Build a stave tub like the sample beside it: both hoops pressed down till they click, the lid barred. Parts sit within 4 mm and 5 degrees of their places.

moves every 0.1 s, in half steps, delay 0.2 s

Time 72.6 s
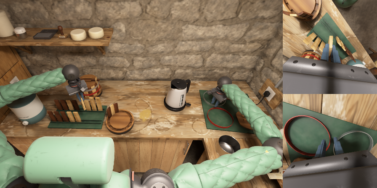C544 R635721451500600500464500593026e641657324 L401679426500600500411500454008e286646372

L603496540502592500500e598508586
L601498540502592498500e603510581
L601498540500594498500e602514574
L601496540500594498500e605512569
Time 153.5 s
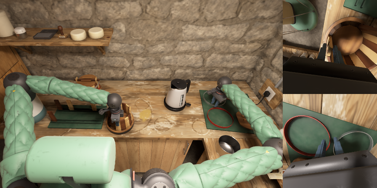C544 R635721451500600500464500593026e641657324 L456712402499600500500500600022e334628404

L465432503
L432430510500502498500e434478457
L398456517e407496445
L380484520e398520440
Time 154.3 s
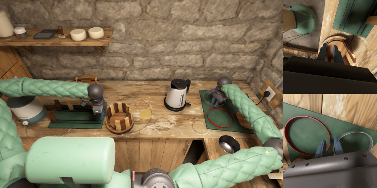C544 R634721451500600500464500593026e641657324 L429698407501600500500500600022e305625385

L373498521e417534419
L371498523e424536417
L369498522e430536416
L371498523502502500500e440534418
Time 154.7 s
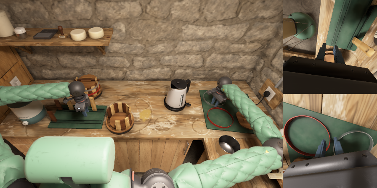C544 R635721451500600500464500593026e641657324 L402698412500600500501500600025e284632366

L373498523e447532421
L373498521500502502503e456532429
L373498521e462530431
L375498523e467530436
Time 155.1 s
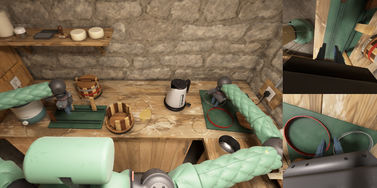C544 R634721451500600500464500593026e641657324 L374698417501600500502500600025e269640345

L381496522e474528445
L396498518e480522457
L423508512e490512474
L457516505
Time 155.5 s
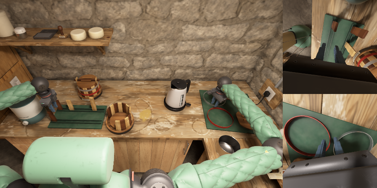C544 R634721451500600500464500593026e641657324 L348698422500600500503500600028e261647329

L481516503
L494512499
hold
hold
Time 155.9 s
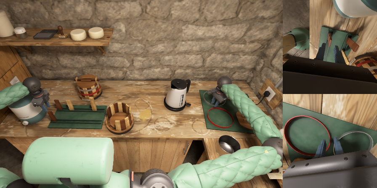C544 R634721451500600500464500593026e641657325 L336700423500600500503500600028e259650323

hold
L498518498502502500496
L498540498502502498492
L498548498500500498500
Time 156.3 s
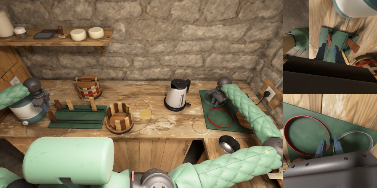C544 R634721451500600500464500593026e641657325 L336701423500600500503500600028e259650323

L498546498
L498534498
L498524498
L498510498
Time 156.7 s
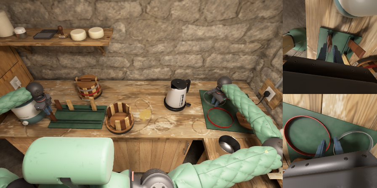C544 R634721451500600500464500593026e641657325 L336711424500600500504500600020e259653323

hold
hold
L498498498500500500480
hold
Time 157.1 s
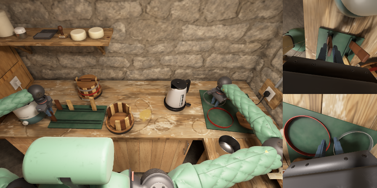C544 R635721451500600500464500593026e641657324 L336714424500600501503499600020e259654323

hold
hold
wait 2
L498470498
L507444495e508480515
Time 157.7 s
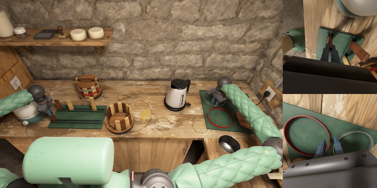C544 R634721451500600500464500593026e641657325 L336714424500600500503500600008e259654323

L546442489500506500500e513468532
L588456479500512500500
L615476473500514500500
L626490473500514500500e538468585
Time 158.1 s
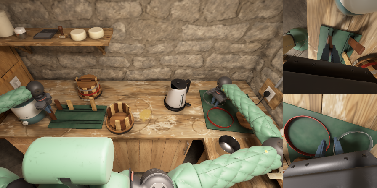C544 R634721451500600500464500593026e641657324 L340706423500600501505499600008e260650325

L628498471500514500500e546468594
L628500471500514498500e552470597
L628500469498512498500e558472600
L630498469498512498500e569470606
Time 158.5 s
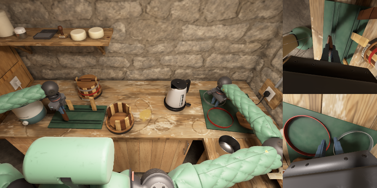C544 R635722451500600500464500593026e641657325 L367703418499600501516499599008e267644341

L628498471500514498500e577470605
L630498469500514498500e587468606
L628498471500512498500
L628496471500514500500
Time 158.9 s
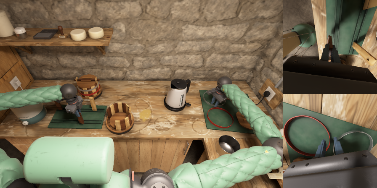C544 R634721451500600500464500593026e641657324 L395703412499600500525500597008e280637362

L626496471500514500500e610480600
L626498471500512498500e617478593
L613498475500508498500e609486579
L594498478e596490563
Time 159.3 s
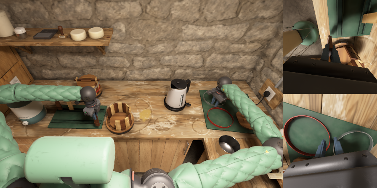C544 R635722451500600500464500593026e641657324 L420703407499600500534500594008e301630383

L567508486
L540516492
L518516499
L504510501
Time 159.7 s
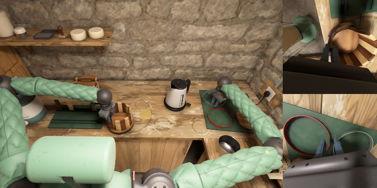C544 R635722451500600500464500593026e641657324 L444704402499600500539500592008e321627397

hold
hold
hold
L500500500
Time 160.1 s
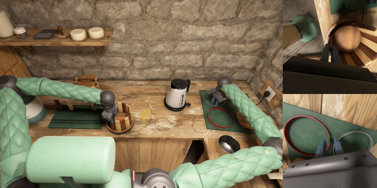C544 R634721451500600500464500593026e641657324 L448707402500600500538500592008e324629399

L500502502
L499504504
L499504504
L500506502
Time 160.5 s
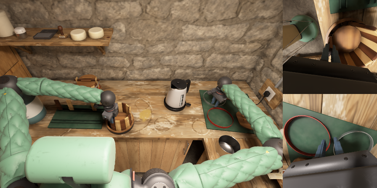C544 R635721451500600500464500593026e641657324 L448707403500600500538500592008e324629399

L500506500
L498506498
L498506498
L498506498
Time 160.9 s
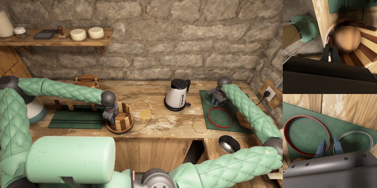C544 R634721451500600500464500593026e641657324 L449709404500600500538500592008e325630400

L498506498
L498506498
L498508498
L498506498
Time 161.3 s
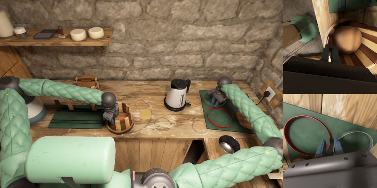C544 R634721451500600500464500593026e641657324 L449711403500600500538500592008e325631400

hold
hold
L498498498
hold
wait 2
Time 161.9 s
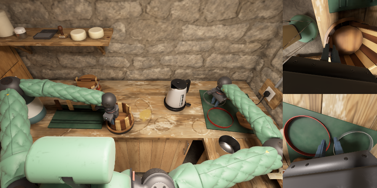C544 R634721451500600500464500593026e641657324 L449712403500600500538500592008e325632400

hold
hold
hold
hold
L498498498500500500514
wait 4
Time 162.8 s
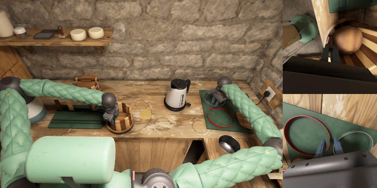C544 R635721451500600500464500593026e641657324 L449712403499600500538500592019e325632401

hold
hold
hold
hold
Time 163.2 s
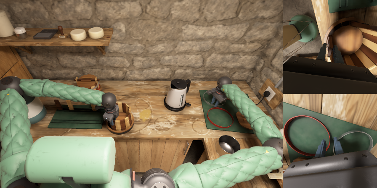C544 R635721451500600500464500593026e641657324 L449712403500600500538500592022e325632401

L498470498
L492444501500498498500
L463430517500494498500
L430434534500488500500e440480456
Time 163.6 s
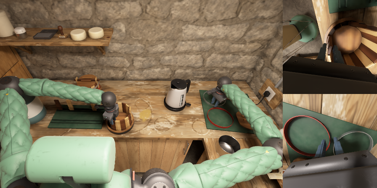C544 R635722451500600500464500593026e641657324 L449708404500600500538500592022e325631400

L401456550500486500500e423496448
L386484557500486500503e415518445
L381498561500486500500e419528445
L381498563500486500500e426528444
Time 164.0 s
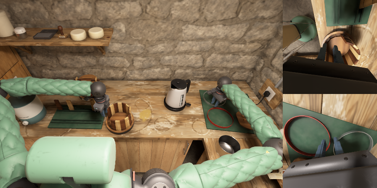C544 R634721451500600500464500593026e641657324 L432697412500600500530500595022e311627390

L379498562500486502500e432526445
L377498562502488502500e439526446
L381496563502488500500e449526452
L381498561500486500500e456520455
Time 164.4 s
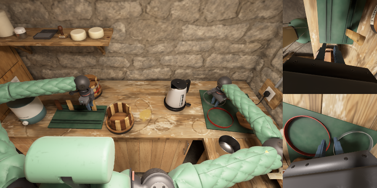C544 R634721451500600500464500593026e641657324 L406698426500600499520500598025e293633376

L382500559500486502503
L381498561502486502500
L383496561502488500500e474518470
L397498551502490500500e483512479
